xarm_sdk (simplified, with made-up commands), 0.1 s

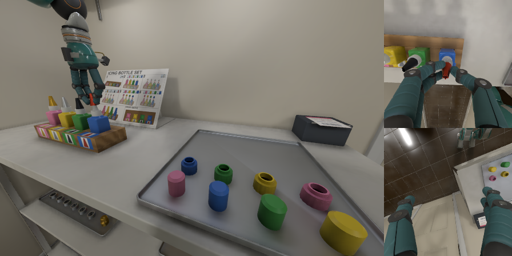R 398 -317 367, 0 0 -100, 0 100 0, 126, tips 0 -75 146, 12 74 147, -12 74 147. L 303 557 154, 0 0 -100, 31 -95 0, 8, tips 0 12 145, 12 -13 146, -12 -12 147. Base. Head 39 20. Camera 180 59 206, 73 59 -34, 63 -78 0
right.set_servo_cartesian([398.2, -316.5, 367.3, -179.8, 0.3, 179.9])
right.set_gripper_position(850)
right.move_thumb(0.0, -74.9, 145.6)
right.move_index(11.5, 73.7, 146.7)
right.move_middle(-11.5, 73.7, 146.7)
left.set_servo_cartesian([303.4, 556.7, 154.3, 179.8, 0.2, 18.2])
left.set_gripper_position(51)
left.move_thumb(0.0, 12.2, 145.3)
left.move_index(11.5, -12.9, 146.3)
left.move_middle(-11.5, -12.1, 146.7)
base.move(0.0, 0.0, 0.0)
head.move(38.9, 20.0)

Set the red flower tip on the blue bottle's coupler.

right.set_servo_cartesian([398.2, -316.5, 367.4, -179.8, 0.3, 179.9])
right.move_index(11.5, 73.6, 146.8)
right.move_middle(-11.5, 73.6, 146.8)
left.set_servo_cartesian([303.7, 556.1, 143.5, 179.7, 0.1, 18.2])
left.set_gripper_position(0)
left.move_thumb(0.0, 3.8, 141.4)
left.move_index(11.5, -6.4, 143.8)
left.move_middle(-11.5, -5.2, 144.4)
base.move(-0.1, 0.1, 0.0)
